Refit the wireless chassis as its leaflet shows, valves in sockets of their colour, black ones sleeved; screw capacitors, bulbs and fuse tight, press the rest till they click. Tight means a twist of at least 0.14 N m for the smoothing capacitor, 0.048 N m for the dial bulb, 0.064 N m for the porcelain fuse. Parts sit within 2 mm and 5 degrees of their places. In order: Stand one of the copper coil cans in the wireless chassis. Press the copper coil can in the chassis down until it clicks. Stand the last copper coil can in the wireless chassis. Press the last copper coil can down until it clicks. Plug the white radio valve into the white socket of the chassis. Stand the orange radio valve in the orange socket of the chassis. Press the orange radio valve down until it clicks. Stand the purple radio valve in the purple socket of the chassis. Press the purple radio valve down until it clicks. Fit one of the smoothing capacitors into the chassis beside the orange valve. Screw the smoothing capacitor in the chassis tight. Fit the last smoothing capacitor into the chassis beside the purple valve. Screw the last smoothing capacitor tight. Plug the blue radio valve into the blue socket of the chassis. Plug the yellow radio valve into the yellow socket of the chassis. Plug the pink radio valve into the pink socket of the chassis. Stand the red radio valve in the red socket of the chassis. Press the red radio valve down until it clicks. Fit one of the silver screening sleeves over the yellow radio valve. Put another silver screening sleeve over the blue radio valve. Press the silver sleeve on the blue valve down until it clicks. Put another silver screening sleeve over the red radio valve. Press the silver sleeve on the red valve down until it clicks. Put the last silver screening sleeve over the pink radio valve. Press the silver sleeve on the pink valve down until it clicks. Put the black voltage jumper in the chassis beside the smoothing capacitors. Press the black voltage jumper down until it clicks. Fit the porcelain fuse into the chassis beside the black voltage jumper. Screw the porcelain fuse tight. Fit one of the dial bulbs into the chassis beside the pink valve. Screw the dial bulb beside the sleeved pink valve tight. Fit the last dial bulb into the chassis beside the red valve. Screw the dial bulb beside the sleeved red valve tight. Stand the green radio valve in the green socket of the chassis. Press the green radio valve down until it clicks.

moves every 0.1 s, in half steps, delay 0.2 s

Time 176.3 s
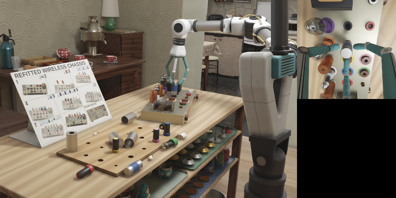C516 R538605699495600504584506446039t500474699i522513699m478513700e627529666

R500500497508356494500
R500500497508356494500
R501502496508356494500e499506501
R501502499508356494500
R501500499508356494500
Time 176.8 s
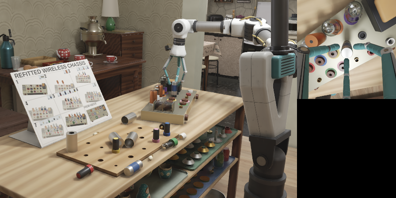C516 R538605699495600504591503542039t500474699i522513699m478513700e627531667

R500500497507356495500
R500500497505356494500e497504500
R500500497505356494500
R500500497508356494500
R500498497508356494500
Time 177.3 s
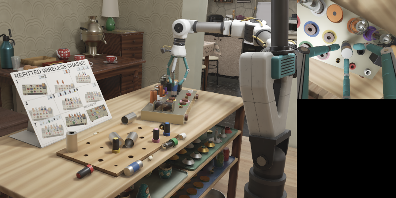C516 R538605699495600504514497599039t500474699i522513699m478513700e627532667

R501500496508356494500
R501500496507380495500t500504500i496497500m504497500
R501502496504424496500
R500500497501464499500t500504500i496498500m504497500
Rt500501500i499500500m501500500
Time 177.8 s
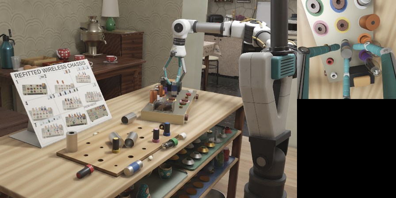C516 R538605699495600504432494573032t500477699i519511699m481511700e627534667

Rt500509497i488493496m512493496
Rt500520494i475485490m526486490
R501500496t500523492i471483487m530483487
Rt500517495i477488491m524487490
R501500496499524501500t500515495i479488491m522488491
R500500497497566503500t500513496i480489492m521488492e497488497
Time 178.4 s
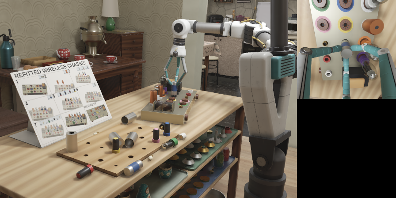C516 R538605699495600504428494569024t500482698i516509699m484509699e627534667

R500500497496606504500m520488492
R500500497493630505500
R501500496493640505500i480490492
R500500497492644506500
R501500496495644506500
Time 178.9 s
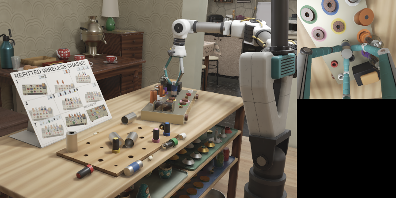C516 R538605699495600504476495597024t500482698i516509699m484509699e627533667

R501500496495644506500e499492499
R501500496495644506500i478490492m521488492
R500500497493644507500
R500500497493644507500t500515495i476490491m521487492
R500500497493644507500e496492499
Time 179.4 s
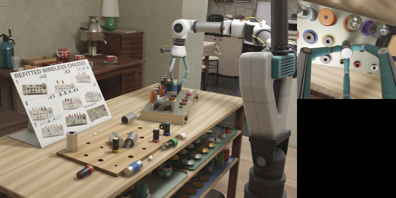C516 R538605699495600504569500572024t500482698i517509699m485509699e627532667

R500500497492644506500t500516495i475490490m521486491
R500500497492644506500m522486491
R501500496493644507500i475489490e499488499
R501500496493644507500
R501500496495644506500
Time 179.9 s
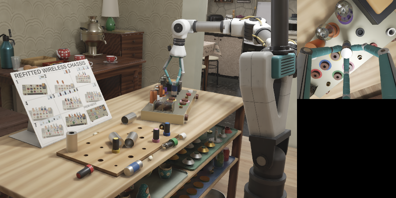C516 R538605699495600504598505481024t500481698i516509698m484509699e626530666

R500500497495644506500t500517494i476490491
R498500496495644506500
R500500497493644507500
R500500497493644507500
R500500497493644507500
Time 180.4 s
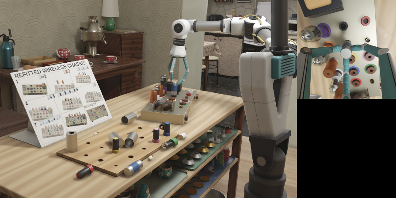C516 R538605699495600504536506407024t500481698i516509698m484508699e626528666

R500500497493644505500e495480493
R500500497493644505500m524488490
R500500497495644506500
R500500497495644506500
R500500497493644507500t500517494i476489491m525487489
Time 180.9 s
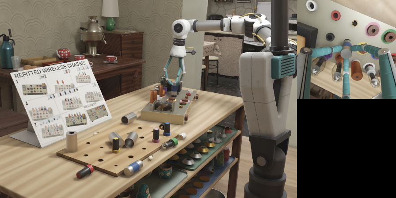C516 R538605699496600504441500419024t500482698i515509698m483508699e625526665

R500500497493644507500
R500500497495620506500t500518494i475488491m526486489e498488496
R500498497497578503500i475488490m527486489
Rt500518494i474487490m527486488
hold
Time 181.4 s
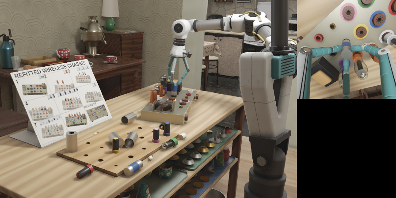C516 R538605699495600504400495500024t500482698i515509698m484509699e625523664

hold
Rt500517494i475488490m526486489
Rt500513496i481491493m520490492
Rt500504499i493497498m507496498
Rt500499500i501500500m499500500
Rt500499500i501501500m499501500
Rt500499500i501501500m499501500
Rt500498500i501501500m499501500
Rt500497500i502502500m498502500
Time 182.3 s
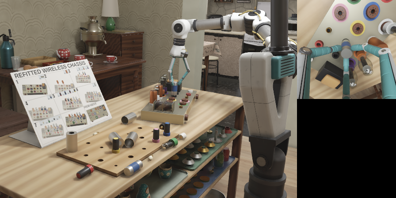C516 R538605699495600504401495510029t500479698i518511699m481510699e625523664

hold
R501502496i503501500m497502500
Rt500498501i502501501
R501502496500494500500i502501501m498501500
R501500496501456499500t500498501
R500500497504414496500i501500500
R500500497507378495500
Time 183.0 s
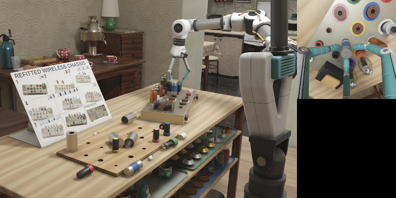C516 R538605699495600504400495508038t500475699i522513700m478513700e625523664

R501502499508364494500
R503500497508358494500e504512504
R503500497508358494500
R501500496507356495500
R500502497508356494500
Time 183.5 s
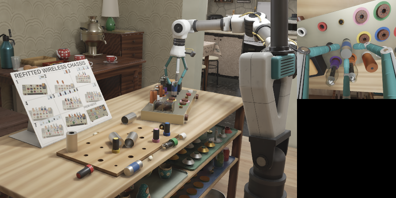C516 R538605699495600504428499431039t500474700i522513700m478513700e626526665

R500502497508356494500e500510503
R500500497508356494500
R501498496508356494500
R500498497508356494500
R500500497508356494500
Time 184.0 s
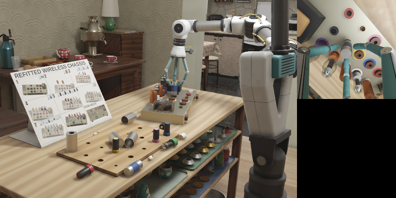C516 R538605699495600504519505402039t500474700i522513700m478513700e626528666

R500502497508356494500e497510503
R500502497508356494500
R500500497508356494500
R500498497507356495500e499504501
R501498496505358494500
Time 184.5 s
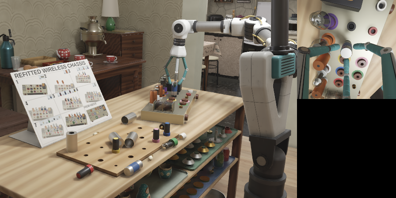C516 R538605699495600504593506464039t500474700i522513700m478513700e627530666

R503500497508358494500
R500500497508356494500
R500500497508356494500
R500500497508356494500
R501502496507356493500e497506500
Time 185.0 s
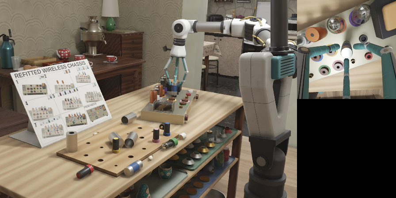C516 R538605699495600504581502559039t500474700i522513700m478513700e627532667

R501500496505356494500
R500500497507356495500
R500502497507356495500
R500502497508356494500
R500500497508364494500e497502500
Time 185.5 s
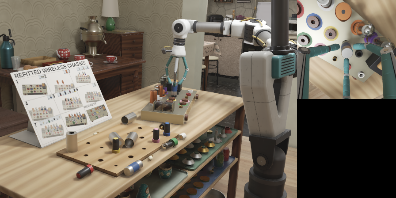C516 R538605699495600504494496600039t500474700i522513700m478513700e627534667

R501498496507400495500
R500500497503444497500
hold
Rt500503500i497499500m503499500
Rt500505500i495498500m505497500
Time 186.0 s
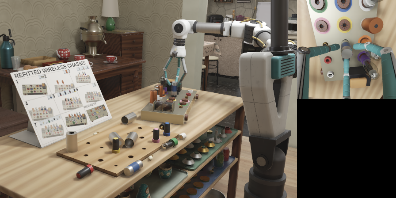C516 R538605699495600504429493570039t500474700i522513700m478513700e627534667

Rt500505500
Rt500501500i498499500m502499500
Rt500509497i489493496m512493496
Rt500515495i483489493m518489493
R501500496500508500500t500512497i486492495m514491495
R501500496499544501500t500512496i485491494m516491494
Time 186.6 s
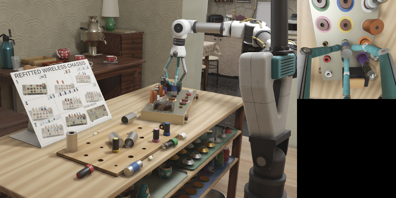C516 R538605699495600504428494569026t500481699i516510699m483510699e627534667

R501500496496588504500i484491495m517490494
R501500496495622506500m516489494
R500500497495636506500i483491494e500492497
R500500497493642505500
R500500497492642506500
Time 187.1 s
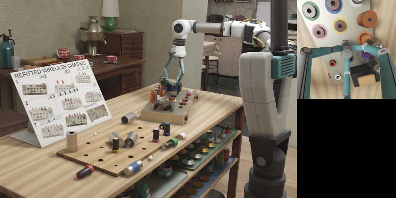C516 R538605699495600504467495594024t500482698i516509699m484511699e627534667

R500500497492644506500
R501500496493644507500e497492500
R501500496495644506500
R501500496495644506500t500513496i481492493m515487494
R500498497492644506500t500514496i479492492m516486493
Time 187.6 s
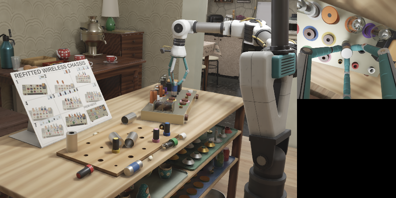C516 R538606699495600504561500579024t500482698i516509699m485511699e627532667

R501500496492644506500e497488497
R501500496493644507500t500515495i479491492m517486493
R500498494495644506500m518487493
R500498494495644506500t500517494i478491492m519487492
R498500496493644507500t500518494i477490491m521486492
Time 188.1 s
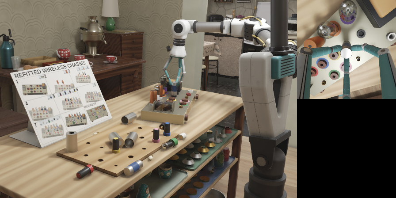C516 R538606699495600504599505491024t500481699i516509698m484509698e626530666

R500498497493644507500
R500498497493644507500e497490500
R500498497493644507500
R498498496493644507500
R498500496495644506500i479490492
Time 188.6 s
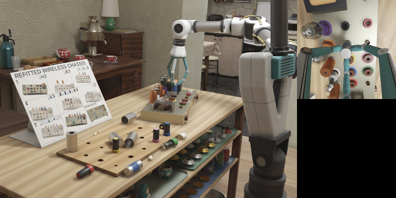C516 R538606699495600504546506411024t500481699i515509698m484509699e626528666

R498500496493644505500e493490496
R500500497493644505500
R500498497493644507500t500517495i480491493m520486492
R500500497495644506500
R500500497495644506500e498488496
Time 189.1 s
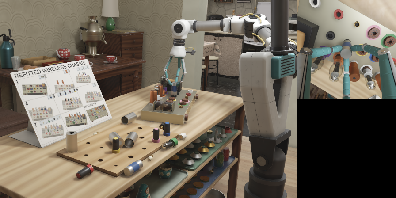C516 R538606699495600504449501414024t500481699i515509698m484509699e626526665

R500500497495644506500t500515495i482491494m519487492
R500500497495638506500t500514495i483491494m518488492
R500500497496600504500t500514496i484492495m518488493
R500500497497556503500
R500500497499522501500t500515496i482490494m519487492
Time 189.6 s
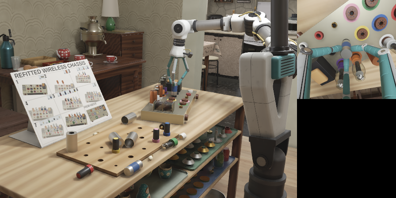C516 R538606699495600504400496494024t500482698i515510698m483509699e625524665

hold
Rt500514496i483491494m518488493
Rt500513496i484492494m517489493
Rt500507498i492496498m509494497
Rt500501500i500500501m500499500
Rt500499500i501500500m499500500
Rt500498500i501501500m499501500
Ri501501499m499501499
Rt500498500i502501500m498501500
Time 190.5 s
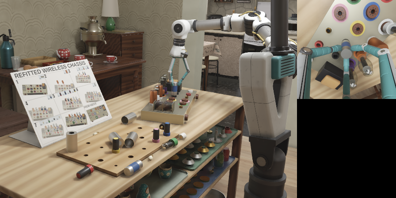C516 R538606699495600504401495510029t500479699i517511699m481511700e625524665

Rt500497500i503502500m497502500
Ri503502500m497502500
Rt500498500i503501500
Rt500498500i503501500
R501500499501478499500
R500500497503438497500e497502500
R500500497505400497500
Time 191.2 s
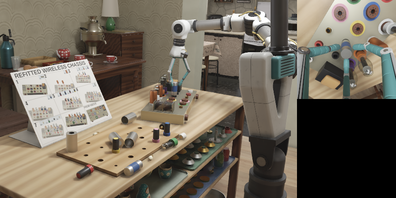C516 R538606699495600504401495510038t500475699i522513699m478513699e625524665

R501498496507378495500
R501500496507370495500
R503500497507368495500
R500500497507366495500
R500500497507366495500e499508501
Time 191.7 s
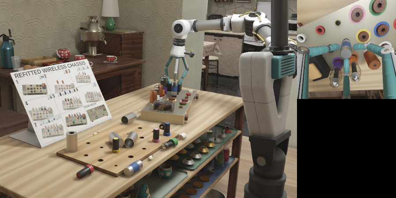C516 R538606699495600504418498443039t500474699i522513699m478513699e626526665

R500500497508366494500
R500500497508366494500
R500500497508366494500
R500500497507366495500
R501500496507366495500
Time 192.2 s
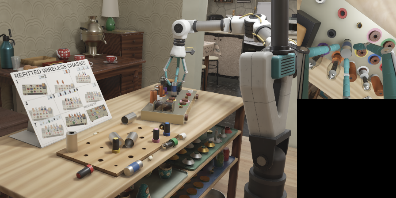C516 R538606699495600504497504400039t500474699i522513699m478513699e626528666

R500500497507366495500e499506501
R501500496508366494500
R500500497508366494500
R501500496507388495500
R501500496503428497500
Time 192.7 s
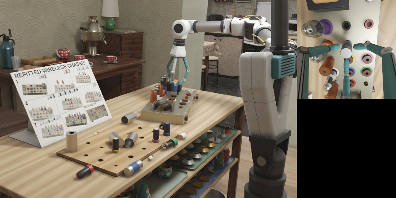C516 R538606699495600504579506439039t500474699i522513699m478513699e626529666

hold
R500500497
Rt500504500i497498500m504498500
hold
Rm504498500
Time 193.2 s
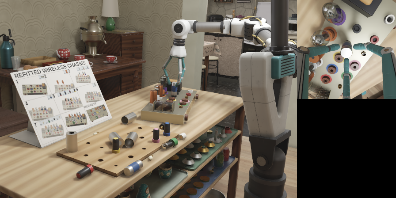C516 R538606699495600504597506475039t500474699i522513699m478513699e626530666

Rt500503500i497498500m503498500
Rt500504499i495497499m505497498
Rt500515495i480489493m520489492
Rt500526490i467481485m533481485
Rt500528489i465480483m535480483
R500498497501522501500t500526490i467480484m533481484
R500498497497560503500t500524491i468481485m532482485
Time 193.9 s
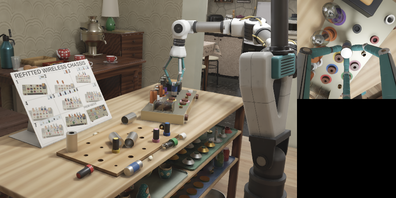C516 R538606699495600503597506475024t500482698i516510698m485509698e626531666

R500498497496596504500i469481485m530482486
R501498499495616506500t500523492
R501498499495624506500i469482486m528482487
R501498499495628506500t500522492e497484497
R501498499493630505500
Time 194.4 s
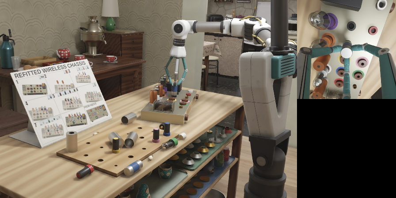C516 R538606699495600504573506431023t500482698i517510698m486509698e627530666

R501498496493630505500i471483487m528483487
R501500496493628505500
R501498496495628506500
R501498496495628506500e497488495
R501498496495628506500
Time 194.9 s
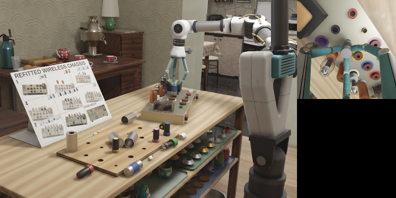C516 R538606699495600504492503400023t500482698i516510698m485509698e626528666

R501498496496608504500
R501498496497570503500
Rt500521493i469486487m525481487
R504498493499512501500
Ri468489487m522479488
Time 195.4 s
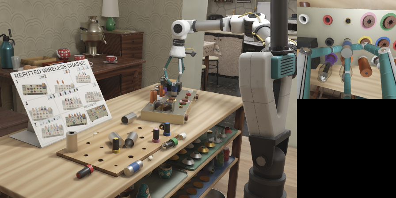C516 R538606700495600505428500431023t500482698i519507698m488511698e625526665

Rt500520493i468489488m521479488
R504498493499506501500i469490488
R503500494499536501500
R503500494497564503500
R503498494497560503500i468490488m521478488
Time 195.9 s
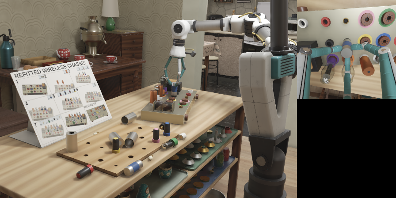C516 R538606699495600504425499434024t500482698i518508698m487510699e626526665

R503498494497540503500
Ri469493488m521475487
Rt500519494i469495489m520474487
R501498496500502500500i470496489m519473488
Rt501518495i470497490m518473488
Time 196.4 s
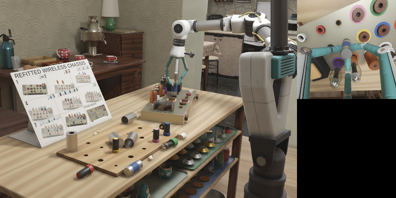C516 R538606699495600504409497459023t500482698i518506698m487512699e626525665

R501498496500492500500i470498490m517472488
R501498496501478499500t501517495i471499490m516472488
R501498496503472500500t500509497i486498496m510488495
Rt500500499i501499500m501501500
Rt500499500i502499500m501502500
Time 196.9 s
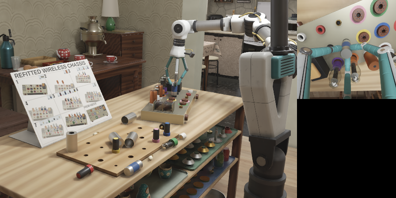C516 R538606699495600504412498452023t500481698i516507698m485511699e626526665

Rt500499500i503499500m500502500
R500500497t500499500i502500500
Rt500498500i502501500m499501500
Rt500497500i503501500m498501500
Ri502501500m497501500
Rt500498501i502503501m495501500
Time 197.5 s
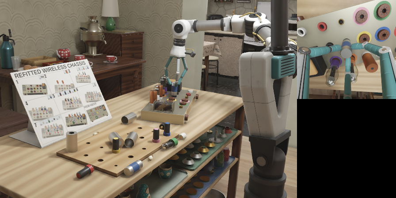C516 R538606699495600504415498447032t500477698i521508698m484514700e626526665

Rt500498501i501504501m495499500
R500494497
R500480497i501502500m498499500
R500464497t500499500
R501450496
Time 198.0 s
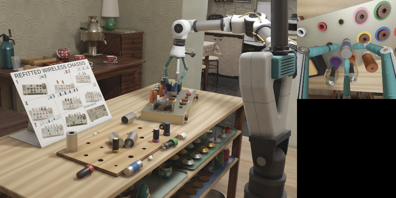C516 R538605699495600504415498447039t500474699i523512699m478514700e626526665

R501446496i500501500e495478493
R501450496e494474492
R500464497e494484495
Re496490496
R500492497
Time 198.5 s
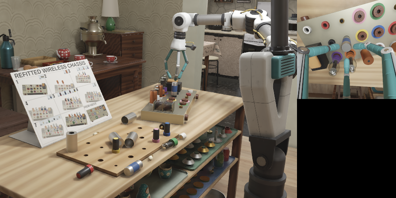C516 R538595699495600504415498447040t500474699i523513699m477514700e626521664

hold
hold
hold
hold
B498503500
B494509500
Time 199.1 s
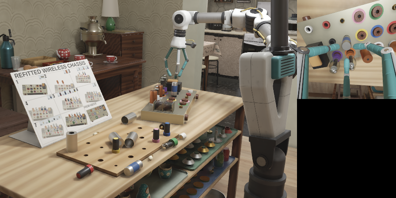C516 R538594699495600504415498447040t500474699i523513699m477514700e626521663

B490518500
B486526500
B482533500
B478538500
B474544500
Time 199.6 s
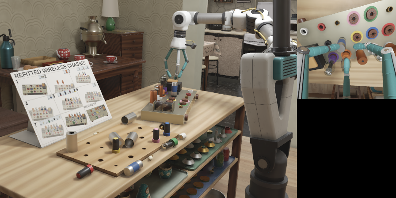C516 R536595690495600504415498447040t500474699i523513699m477514700e623520652

B471549500
B469553500
B467557500
B465560500
B464562500
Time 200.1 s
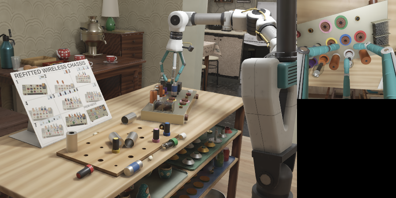C516 R530594661495600504415498447040t500474699i523513699m477514700e616520622

B463563501
B463564501
B464563500
B465562500
B466559500
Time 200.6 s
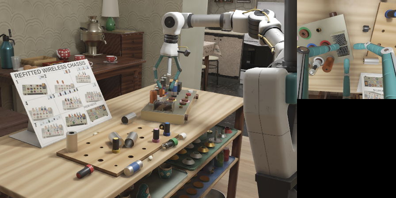C516 R522594624495600504415498447040t500474699i523513699m477514700e608520585

B468556500
B470551500
B473546500
B476541500
B480535500
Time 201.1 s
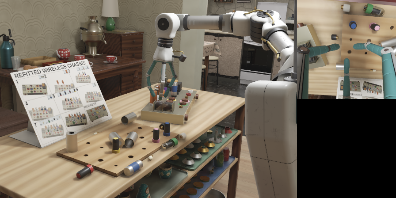C516 R514594591495600504415498447040t500474699i523513699m477514700e602521553

B484528500
B488521501
B492514501
B497507501
hold
